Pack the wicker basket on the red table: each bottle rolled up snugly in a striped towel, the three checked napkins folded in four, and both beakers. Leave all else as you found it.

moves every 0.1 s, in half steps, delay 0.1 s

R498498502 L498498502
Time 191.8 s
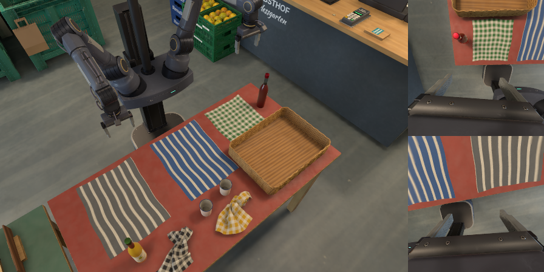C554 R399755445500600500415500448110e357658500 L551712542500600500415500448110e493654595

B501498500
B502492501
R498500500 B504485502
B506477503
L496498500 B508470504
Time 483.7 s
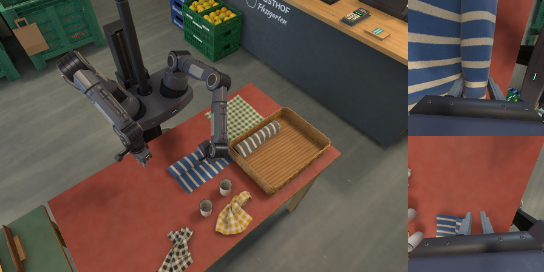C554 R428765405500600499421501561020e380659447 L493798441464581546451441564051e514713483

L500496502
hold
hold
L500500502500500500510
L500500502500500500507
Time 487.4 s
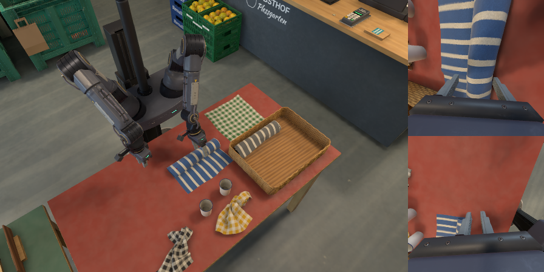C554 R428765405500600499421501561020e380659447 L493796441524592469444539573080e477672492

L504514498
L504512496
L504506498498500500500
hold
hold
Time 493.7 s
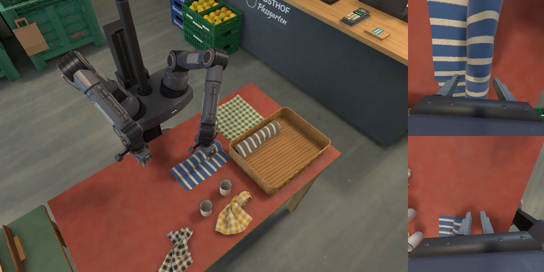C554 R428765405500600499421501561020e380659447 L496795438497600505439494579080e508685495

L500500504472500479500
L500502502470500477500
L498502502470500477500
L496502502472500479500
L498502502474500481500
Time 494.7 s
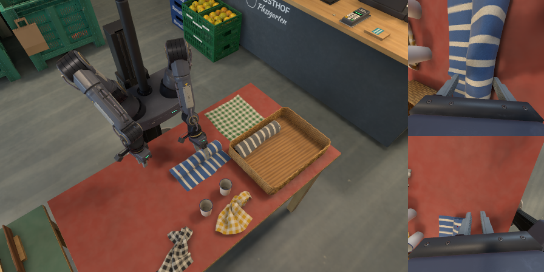C554 R428765405500600499421501561020e380659447 L496799437525591466445542572080e469675488

hold
hold
L500498502500500498460
L500498504500500498460
L500498504500500500460
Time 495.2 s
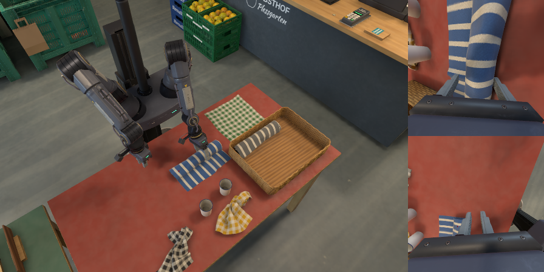C554 R428765405500600499421501561020e380659447 L496799437526591467445542572080e468675488

hold
L500498502500500500460
L500500502500500500460
L498500504504500504490e563500509
L500494504511500507490e622500524
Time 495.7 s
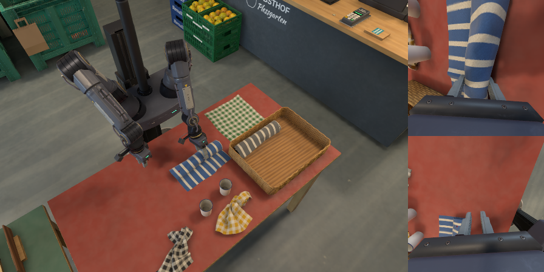C554 R428765405501600499421501561020e380659447 L495799438525591468444540573051e474675489

L504492500517500512490
L504492500522500517500
L500492500522500519500
L500494500522500519500
L500496500522500519500
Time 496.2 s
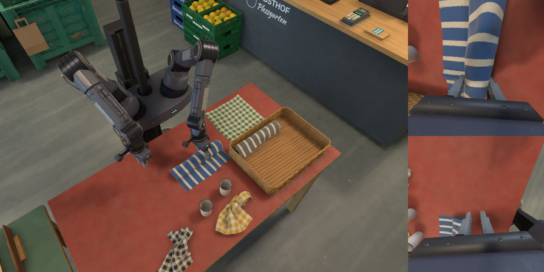C554 R429765405500600499421501561020e380659447 L496798437510599488440516578051e503681495

L500496500522500519500
L500494502522500519500
L500494502522500517500
L500496500524500519500
L500496500524500519500
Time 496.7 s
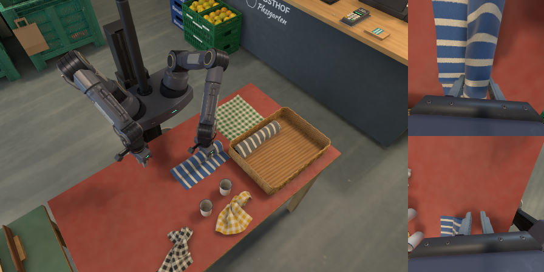C554 R429765405500600499421501561020e380659447 L496798437494599509439489579051e511690493

L500496502522500519500
L500496502522500517500
L500496500524500517500
L500496500524500519500
L502494500524500519500
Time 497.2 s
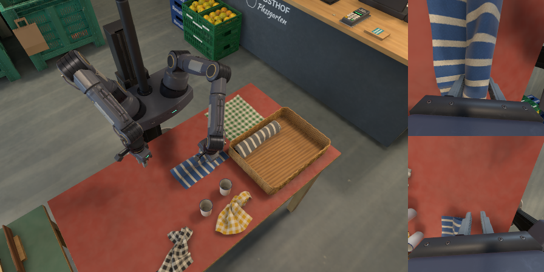C554 R428765405500600499421501561020e380659447 L496798437476592532444460573051e514703487

L502496500522500517500
L500498500519500514500
L500500500513500510500
L500498502508500505500
hold
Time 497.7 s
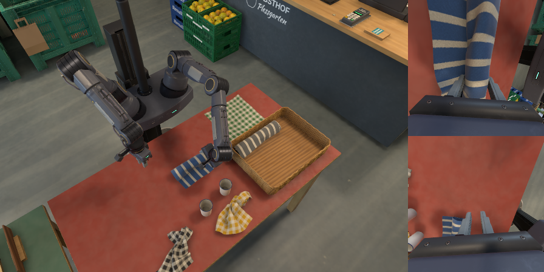C554 R429765405500600499421501561020e380659447 L497798436465581546450442564052e512717481

hold
hold
hold
L500500504500500500510
L500500504500500500507
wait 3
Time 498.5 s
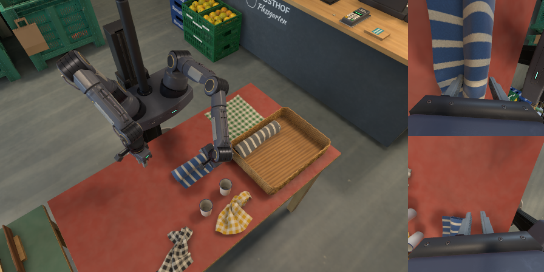C554 R428765405500600499421501561020e380659447 L497798436464581547450441564059e512718480

hold
hold
L500496500
L502492498
L504488496
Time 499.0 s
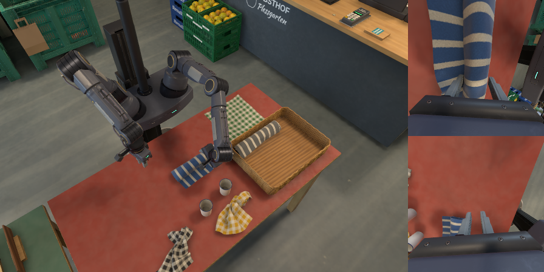C554 R428765405500600499421501561020e380659447 L497797436464581547450441564059e511718480

L505486494
L505486494
L502490496
L502494500
hold
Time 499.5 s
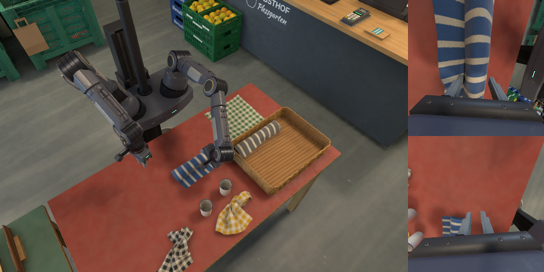C554 R428765405500600499421501561020e380659447 L498795434464581547450441564059e510718479

hold
hold
L500500502492500495523
L498500504487500490500
L497498506479500486500
L497498506474500481500
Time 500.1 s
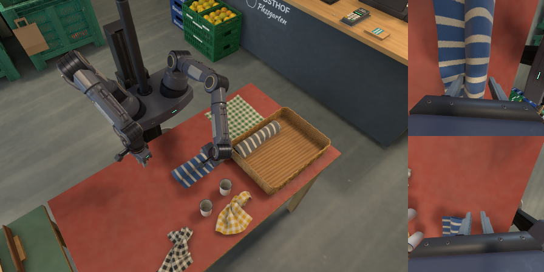C554 R428765405500600499421501561020e380659447 L498795435470587539447451569071e512711483

L499498506470500479500
L500498504470500479500
L500498504470500479500
L498498504470500479500e495448530
L498496504472500479500
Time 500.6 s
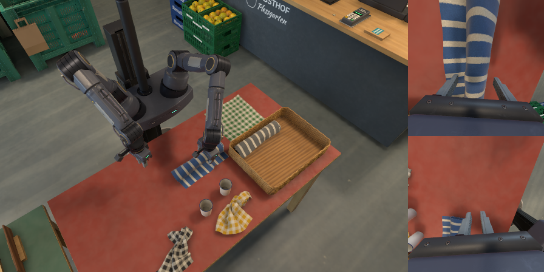C554 R428765405500600499421501561020e380659447 L497795436489599513440483578082e512693492

L498496504472500479500
L498498504470500477500
L498500504470500477500
L500500504472500479500
L500500502472500479500
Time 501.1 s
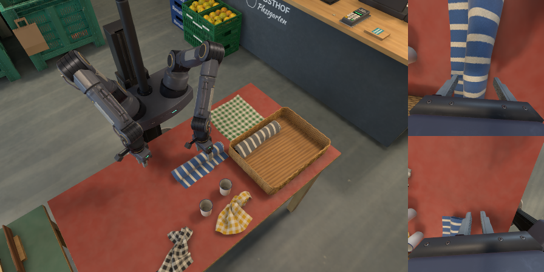C554 R428765405500600499421501561020e380659447 L497795436511598486440517578082e503680496

L500502502472500479500
L498502502474502481500
L500508500481500488500
L502514498491500493500
L504514496e476510481
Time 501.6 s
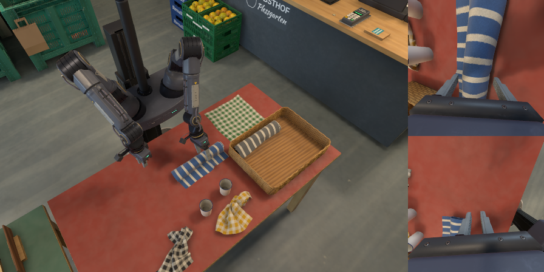C554 R428765405500600499421501561020e380659447 L497798436524592468445540573082e481674491

L502510498e495510489
L502506500e501506494
Le500502496
hold
hold
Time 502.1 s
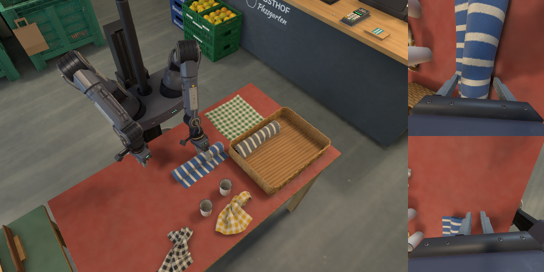C554 R428765405500600499421501561020e380659446 L497799435524591468445540573082e480676489

L502498502496498498460
L502498502496498498460
L498498502498500500460
hold
L502498502500500500460
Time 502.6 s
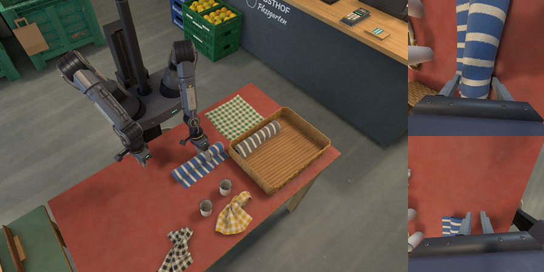C554 R428765405500600499421501561020e380659446 L497799435525591466445542572061e476675488

L502498502500500500490
L500496500504500502490
L500492502509500507490
L502492502517498512490
L502492502522500517500
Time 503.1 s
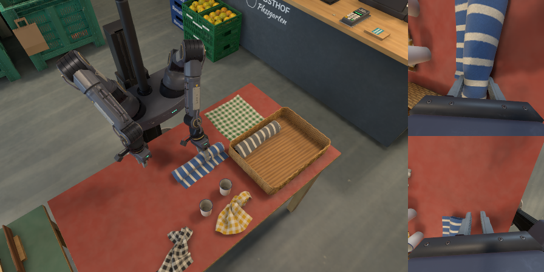C554 R429765405500600499421501561020e380659446 L498799435521594474442534574051e491677492

L500494502524500519500
L500494500522500519500
L500494500522502519500
L500494500522502519500
L500496502522500519500
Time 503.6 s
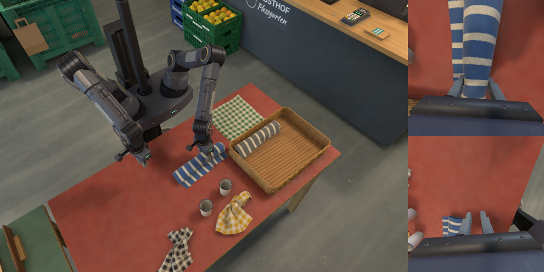C554 R428765405500600499421501561020e380659447 L498798435504600495439507579051e507685494

L500490500522500519500
L500490500522500517500
L500494500522500517500
L500496502524500519500
L500496502524500519500
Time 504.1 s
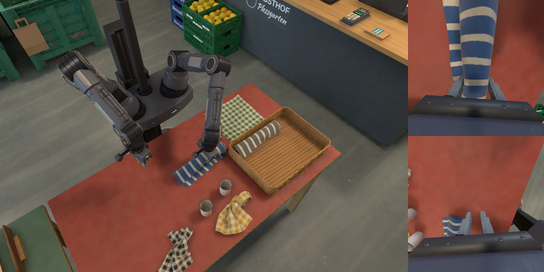C554 R428765405500600499421501561020e380659447 L498797435484597520441475577052e514699489

L502496500524500519500
L502496500522500517500
L500496500522500517500
L500496500522500517500
L500498500519500514500
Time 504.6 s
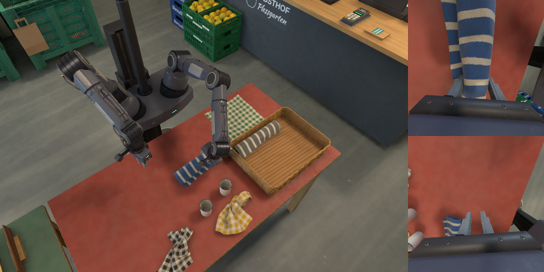C554 R428765405500600499421501561020e380659447 L498798434468586541448448568052e512715482

L500500500513500510500
L500498502508500505500
hold
hold
hold
L500500504500500500510
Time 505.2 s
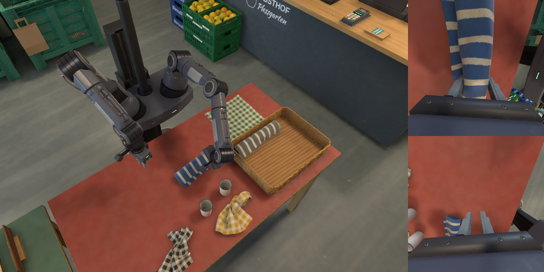C554 R428765405500600499421501561020e380659447 L498798434464581546450442564052e511720479

L500500504500500500507
hold
hold
hold
hold
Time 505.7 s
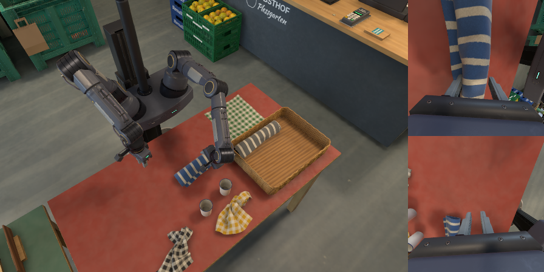C554 R428765405500600499421501561020e380659447 L498798434464581546450442564059e511720479

L500498502
L502496500
L502492498
L504488496
L504484496
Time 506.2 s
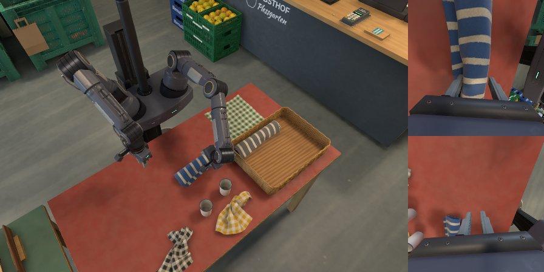C554 R428765405500600499421501561020e380659447 L499797433464581546450442564059e510720479

L504486496
L502490498
L500496500
hold
hold
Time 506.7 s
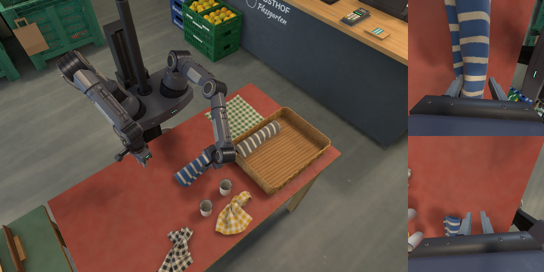C554 R428765405500600499421501561020e380659447 L500795432464581546450442564059e510721478

hold
L500500502494500495523
L500500504487500490500
L499498506479500486500
L499498506474500481500
L497498506472500479500
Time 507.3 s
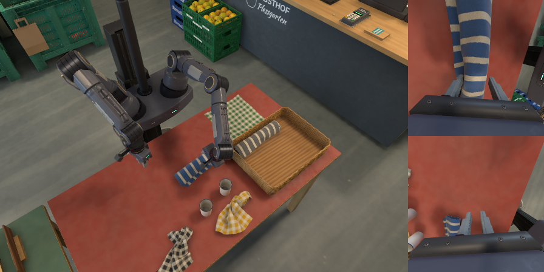C554 R428765405500600499421501561020e380659447 L500795433472589536446454570063e513709484

L497498506472500479500
L498498504472500479500
L500496504472500479500
L500496504470502477500
L498496504470502477500e487452525
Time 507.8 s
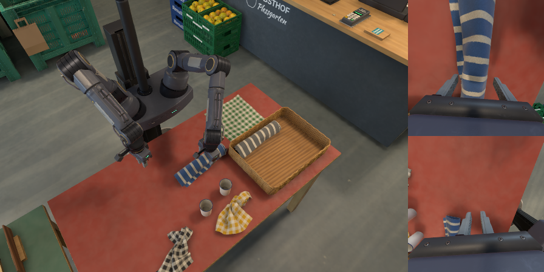C554 R428765405500600499421501561020e380659447 L499795433489598514440483578082e512695491

L498498504472500479500
L498500504472500479500
L500502504470500479500
L498500502470500479500
L500500502472500479500
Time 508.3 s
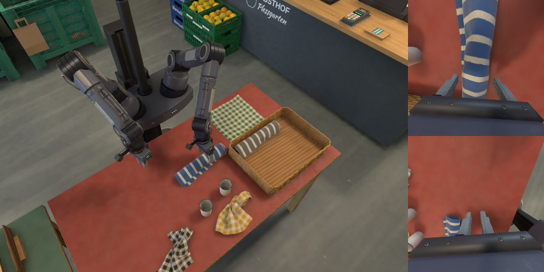C554 R428765405500600499421501561020e380659446 L499796434513598483441521578082e501679495

L500502502476500481500
L500508500481500488500
L502514498491500493500
L504514498
L502512498
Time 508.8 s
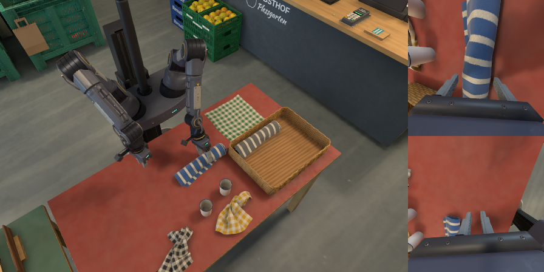C554 R428765405500600499421501561020e380659446 L499798433524592468445540573082e486676490

hold
hold
hold
L502498502500500500460
L502500502500500500460
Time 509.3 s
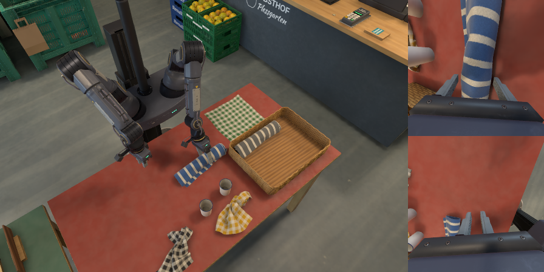C554 R428765405500600499421501561020e380659446 L499799433524592468445540573082e486677490

L500500502498500500460
L500498502498500500460
L498498502500500500490
L500498502500500500490
L500500502500500500490
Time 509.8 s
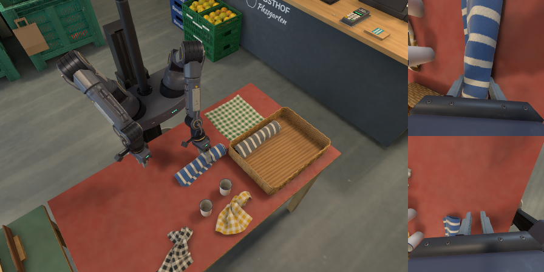C554 R428765405500600499421501561020e380659446 L499799433525591468445541573053e485677489

L500500502500500500490
hold
hold
L500502502502500502500
L502504498504498504500
L504506498
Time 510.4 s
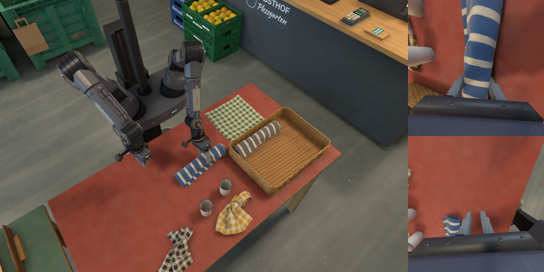C554 R428765405500600499421501561020e380659446 L499799433524592469444539573053e488678490

L502504500502500502500
hold
hold
hold
hold
L500498504502500500500
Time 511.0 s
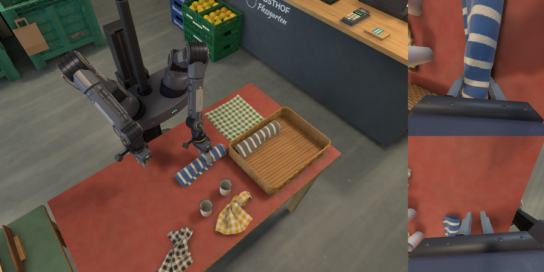C554 R428765405500600499421501561020e380659446 L500800432523593470443538573052e490678490

L498494504504500502500
L498486504504500504500
L496478504506500505500
R499498506 L493466505509500507500
R499496508 L491456507511500509500
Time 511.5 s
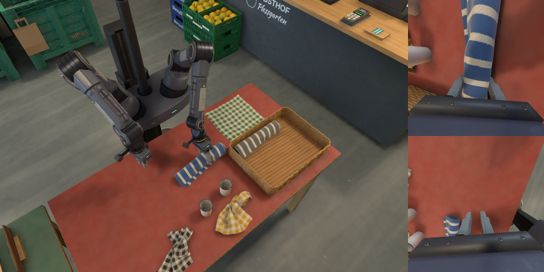C554 R428765405500600499421501561020e380659447 L499796433519595476442530575052e497678494

R501494512 L491448509513500510500
R502494516 L491438509515502512500
R502494518502500502500 L491430511515500514500
R504492523 L493432511515500512500
R503492525500502500500 L499432510515500512500
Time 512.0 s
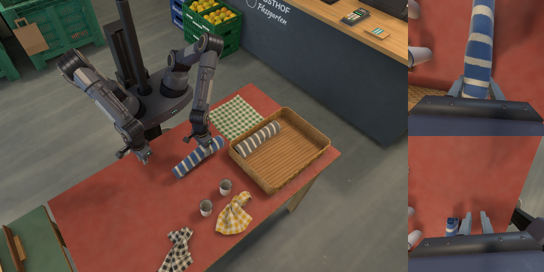C554 R429763409499600500420499561020e380658448 L497781435507599491440511579052e505676503

R503492527 L507434511515500512500
R507494527500504500500 L521442510513500510500
R511496529500506500500 L533446510509500507500
R513496532500506500500 L545450509506500505500
R514498534500506500500 L553452508506500503500
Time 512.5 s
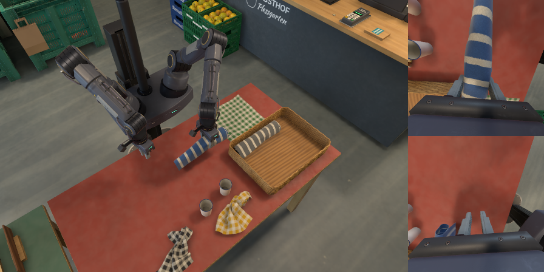C554 R431762417500600500423500564020e379657451 L503766437498600502440497580052e509675508

R513498530500506500500 L551460508504500502500
R511500525500506500500 L544468505502500502500
R508498519 L530476505502500502500
R505498513500502500500 L518482504
L508490503
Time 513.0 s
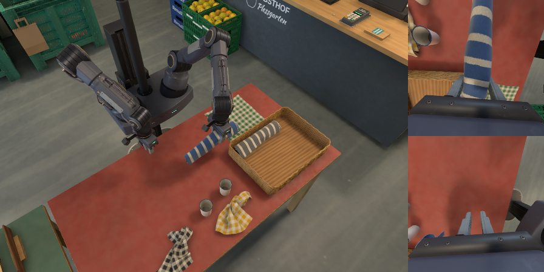C554 R434762422499600500426500567020e379656453 L514759439496600506440493579052e512676510

R500500504
hold
hold
hold
hold
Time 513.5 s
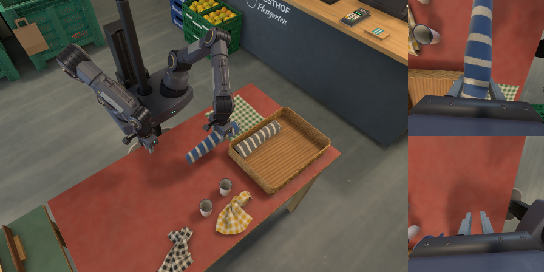C554 R434762422499600500426500567020e379656452 L514759439496600505440493579052e512675510

L498494500
hold
hold
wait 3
B500501500
B501503500
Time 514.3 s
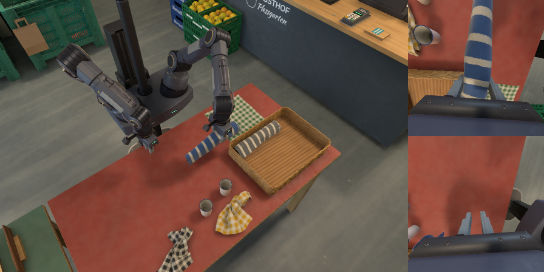C554 R434762422499600500426500567020e379656452 L514759438496600505440493579052e512676510

B501504500
L500496502 B501505500
B502506500
B502507500
B502507500
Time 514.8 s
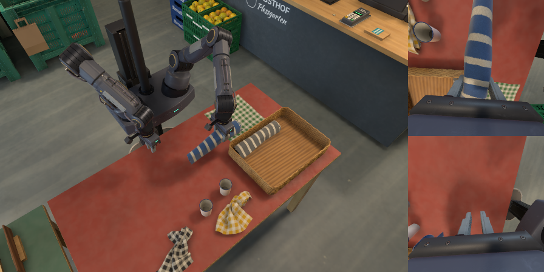C554 R437762424499600500426500567020e382656454 L517759440496600505440493579052e515676511

B502508499
B502509499
B502510500
B503510500
B503510500
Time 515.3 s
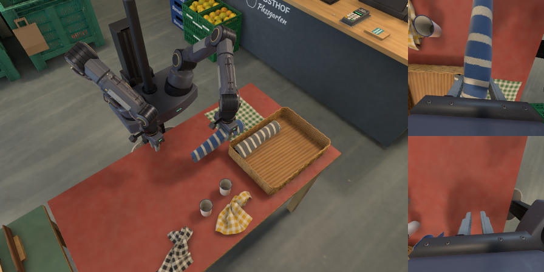C554 R442762426499600500426500567020e387656456 L521759442496600505440493580052e520676513

B503510500
B502510500
B502510500
B502509500
B502508499
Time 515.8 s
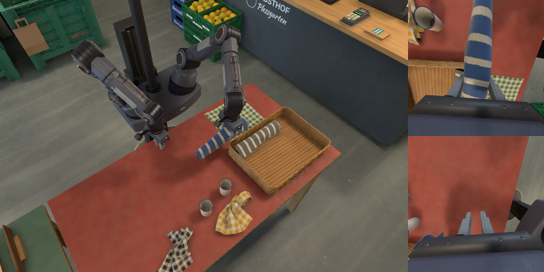C554 R447762428499600500426500567020e392656458 L526759444496600505440493580052e525676515

B502507499
B502507500
B502506500
B501504500
B501503500
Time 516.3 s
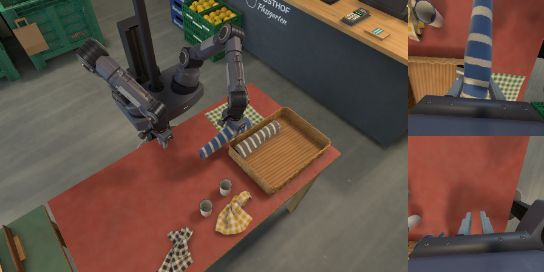C554 R450762429499600500426500568020e395656460 L530759445496600505440493580052e528676517

hold
hold
B500501500
B500502500
B501503500
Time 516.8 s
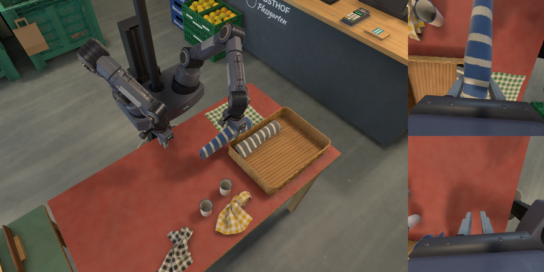C554 R451762430499600500426500568020e396656460 L530759445496600505440493580052e529676517

B501505500
B501506500
B502507500
B502507500
B502508499
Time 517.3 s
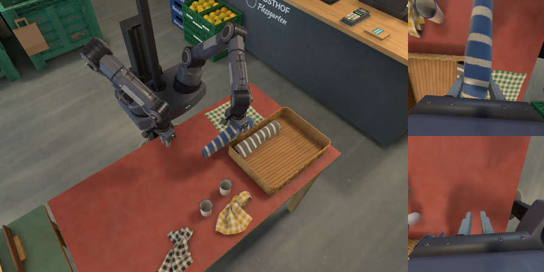C554 R454762431499600500426500568020e399656461 L533759447496600505440493580052e532676518

B502509499
B502509500
B503510500
B503510500
B502510500
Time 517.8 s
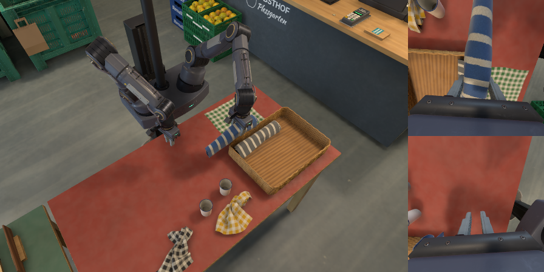C554 R459762433499600500426500568020e404656464 L538759449496600505440493580052e537676520

B502510500
B503510500
B503509500
B502508499
B502508499
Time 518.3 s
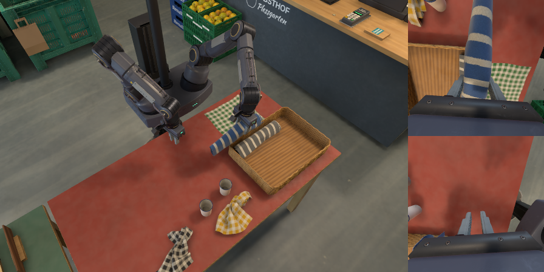C554 R463762435499600500426500568020e408656466 L543759451496600505440493580052e541676522

B502507500
B501506500
B501505500
B501504500
hold
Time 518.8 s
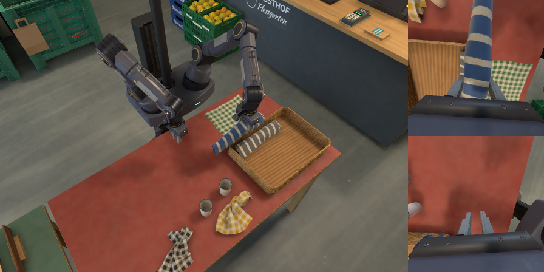C554 R466762437499600500426500568020e411656467 L546759452496600505440493580052e544676524

hold
B500501500
B501502500
B501503500
B501504500
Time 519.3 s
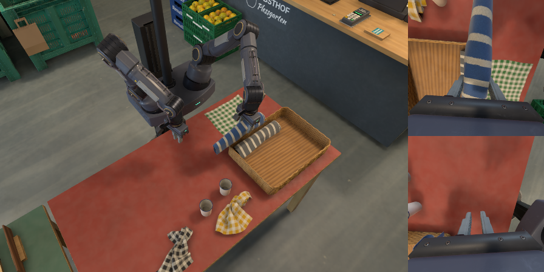C554 R467762437499600500426500568020e412656467 L547759452496600505440493580052e545676524

B501505500
B502506500
B502508500
B502509499
B502509499
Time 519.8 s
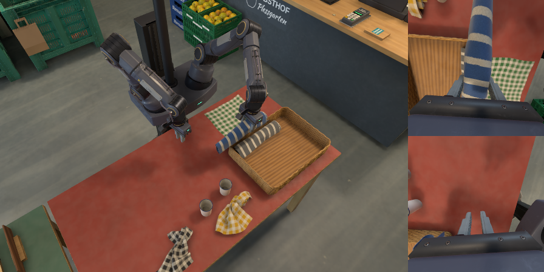C554 R470762439499600500427500568020e416656469 L550759454496600505440493580052e549676525

B502509500
B503510500
B503510500
B502510500
B502510500
